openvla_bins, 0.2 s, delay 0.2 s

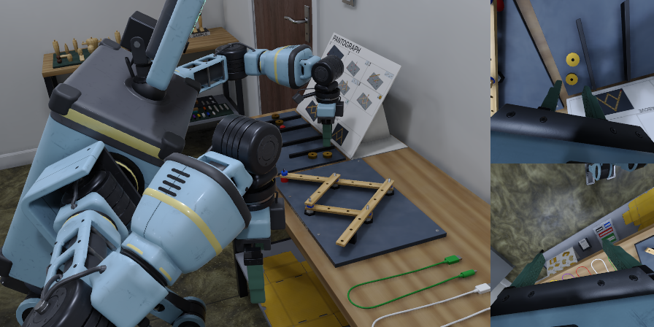R 19 157 784, 8 88 47, 3 -48 88, 110. L 241 -73 1515, 7 88 48, 23 -48 85, 40. Base. Camera 744, -8 -87 -48

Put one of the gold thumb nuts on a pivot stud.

128 128 128 128 128 128 255 129 129 129 128 128 128 92 128 128 128
